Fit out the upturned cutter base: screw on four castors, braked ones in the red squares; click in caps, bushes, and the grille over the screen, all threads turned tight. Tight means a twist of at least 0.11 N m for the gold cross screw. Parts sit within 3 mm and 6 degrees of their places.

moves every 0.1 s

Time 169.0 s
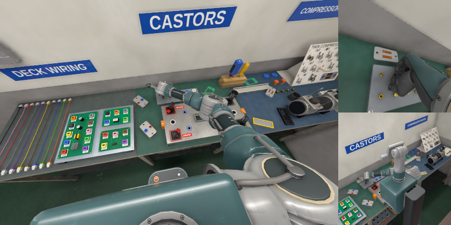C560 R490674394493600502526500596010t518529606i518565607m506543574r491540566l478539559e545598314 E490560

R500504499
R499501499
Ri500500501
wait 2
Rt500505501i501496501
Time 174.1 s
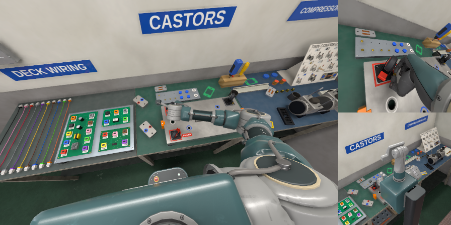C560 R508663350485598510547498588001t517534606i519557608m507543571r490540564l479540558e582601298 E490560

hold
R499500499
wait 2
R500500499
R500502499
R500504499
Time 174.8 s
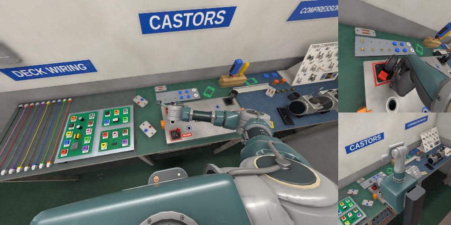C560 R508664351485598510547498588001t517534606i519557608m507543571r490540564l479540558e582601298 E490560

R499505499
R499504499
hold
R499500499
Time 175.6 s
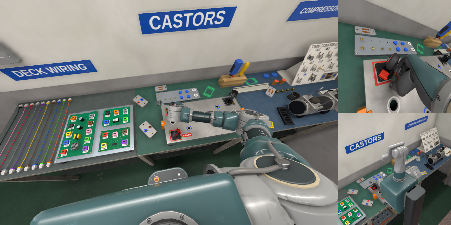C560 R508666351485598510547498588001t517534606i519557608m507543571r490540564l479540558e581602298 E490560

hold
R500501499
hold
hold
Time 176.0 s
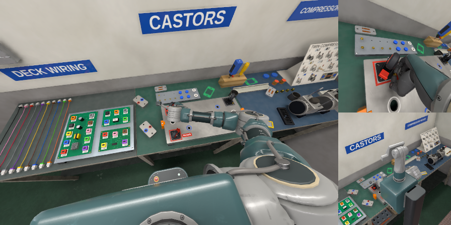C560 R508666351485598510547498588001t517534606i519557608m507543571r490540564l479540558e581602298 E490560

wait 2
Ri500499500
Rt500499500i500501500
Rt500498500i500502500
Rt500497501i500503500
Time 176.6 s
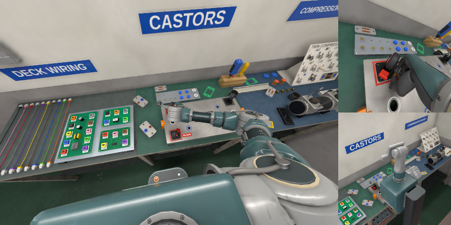C560 R508666351485598510547498588004t517532606i519558608m507543571r490540564l479540558e581602298 E490560

Rt500497500i499504500
Ri499505500m500500501r500500501l500500501
Rt500500499m500500502r500500502
Rt500501500l500500501
Rm500500502
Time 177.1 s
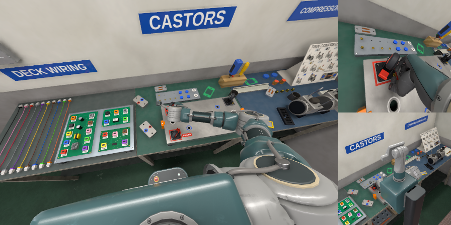C560 R508666351485598510547498588008t517531606i518563608m507543574r490540565l478540559e581602298 E490560

Rr500500501l501500501
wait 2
R499496499t500499500i500501500
R499492499
R499485499
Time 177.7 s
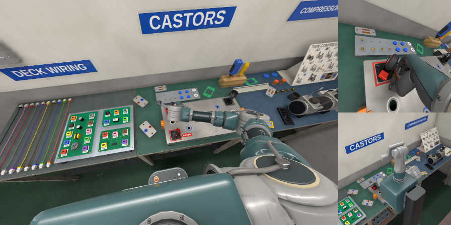C560 R508664351485598510547498588009t517530606i518564608m507543574r490540566l479539559e582602298 E490560

R499478499e505491505
R499469500e506487507
R498465502500499500500e505486508
R495467506500496500500
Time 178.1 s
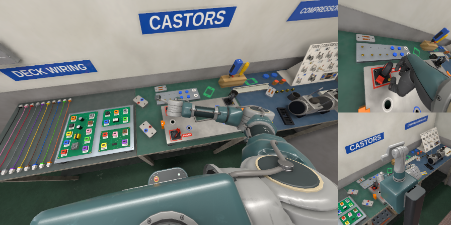C560 R508652351485598510546498589009t517530606i518564608m507543574r490540566l479539559e583598300 E490560

R490473513500492499500
R485482521500488499500
R480491528499484499500
R477498532499482499500
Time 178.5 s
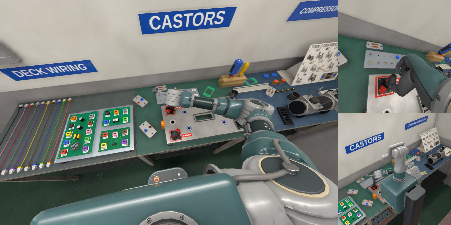C560 R501646361485599506529498596009t517530606i518564608m507543574r490540566l479539559e581594305 E490560

R477504534500480499500e487491515
R477511533500480499500e485493514
R478516532500480499500e483495513
R478521530500480499500
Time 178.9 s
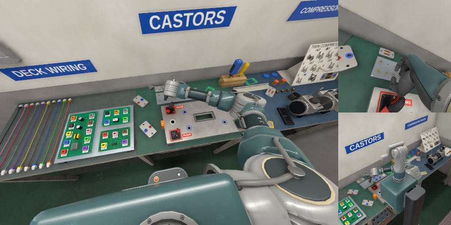C560 R492651374485599501501499600009t517530606i518564608m507543574r490540566l479539559e575591310 E490560

R480525529500480499500
R480527529500480499500
R480527528501480499500
R482527525501481499500
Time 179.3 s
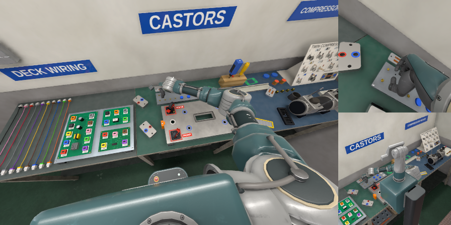C560 R484661386488599497473500596009t517530606i518564608m507543574r490540566l479540559e564591315 E490560

R485527522501484499500
R489526517500488500500
R492524511501492500500
R496518505501496500500
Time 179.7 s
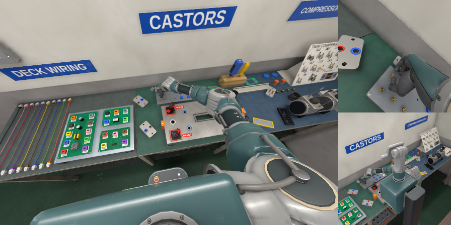C560 R480672392489599495458500591009t517530606i518564608m507543574r490540566l479540559e551592317 E490560

R498514500
R500509498
R499505498
hold
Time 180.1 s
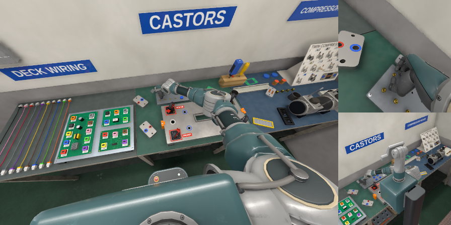C560 R480675393489599495458500591009t517530606i518564607m507543574r490540566l479540559e548594316 E490560

R500501498
hold
hold
Rt500505500i500495500
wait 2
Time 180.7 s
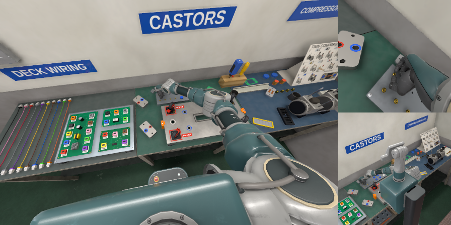C560 R480675393489599495458500591003t518534606i518560607m507543574r490540566l479540559e547594317 E490560

Ri501496501
Ri501496501
Rt500496500i500495500
Rt500499500i499500500
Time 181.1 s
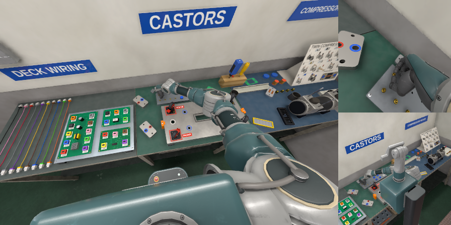C560 R480675393488599495458499591002t517532606i519556608m507543574r490540566l479540559e547594316 E490560

Rm500500498r500500498l500500499
Rt500502500i500501500l500500498
Rr500500498
hold
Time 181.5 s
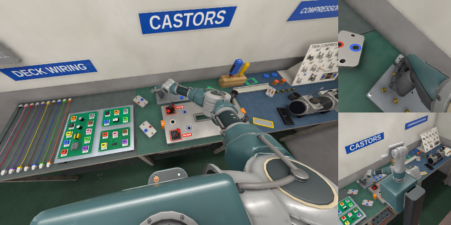C560 R480675393489599495458500591001t517534606i519557607m507543572r490540564l479540558e547594317 E490560

hold
R500499499
R500498499
R500497499
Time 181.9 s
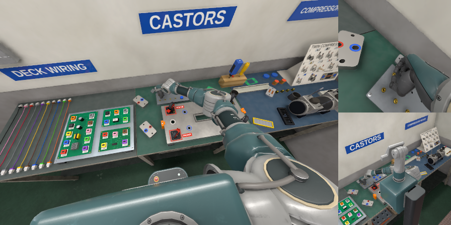C560 R480675393489599495458500591001t517534606i519557608m507543572r490540564l479540558e548594316 E490560

R500495499t500501500i500499500m500500499
R500492499
R499490498
R499489498
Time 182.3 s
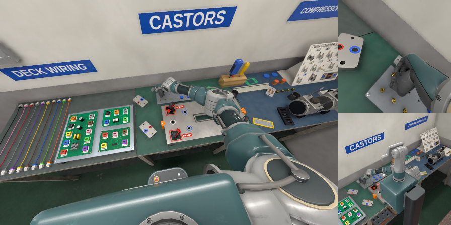C560 R480672393489599495458500591001t517534606i519557608m507543572r490540564l479540558e549593317 E490560

R499490498e504493503
hold
R499497499
R499499498
hold
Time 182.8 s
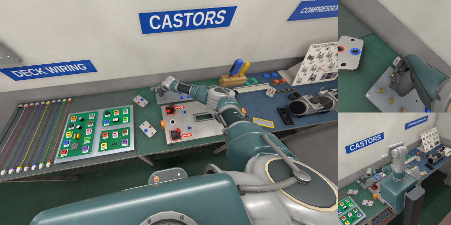C560 R480670393489599495458500591001t517534606i519557608m507543571r490540564l479540558e550591318 E490560

R500499498
R501496496
R502491493501502500500
R504484486501504501500t500502499
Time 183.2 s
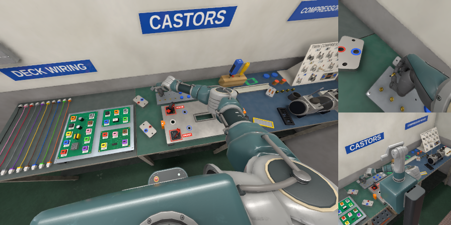C560 R481668392489599496459499591001t517534606i519557608m507543571r490540564l479540558e553591317 E490560

R507478478500507501500
R511472469500510501500
R514467462500512501500
R516466458501514501500e538496487
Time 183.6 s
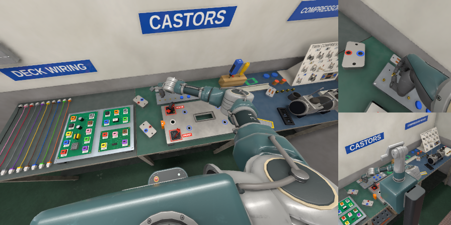C560 R485658381487599498471498596000t517535606i519557608m507543571r490540564l479540558e568590314 E490560

R517468457501515501500e534495487
R517472455500514501500
R518478453500514501500
R518486450500514501500
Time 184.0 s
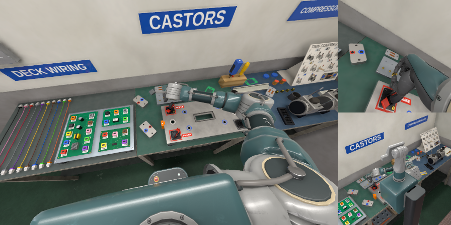C560 R493646364484599503491496600000t517535606i519557608m507543571r490540564l479540558e581589308 E490560

R519493448500515500500
R520498447500514500500e518507481
R520500446500514500500e516507481
R521502446500514500500e514508481
